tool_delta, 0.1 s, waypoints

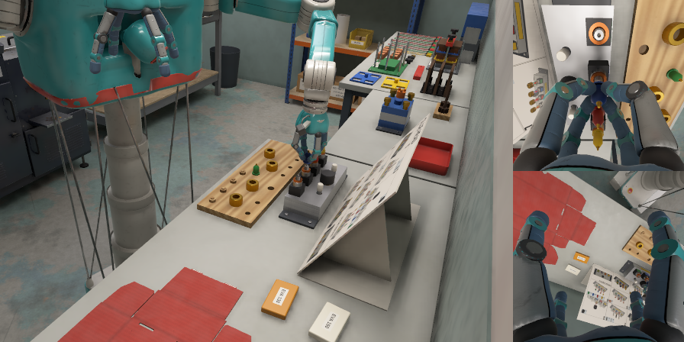R -182 193 676, 0 100 0, 68 0 73, 126, tips 0 -73 123, 72 0 123, 0 72 123, -72 0 123. L 163 502 961, 0 100 0, -95 0 -32, 13, tips 0 13 123, 13 0 123, 0 -13 123, -13 0 122. Base. Camera 1434, 3 50 87, 100 -6 0

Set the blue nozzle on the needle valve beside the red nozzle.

R500500500 L500500504500501500487t500491495i487500493m501513494r511500494 B499500500
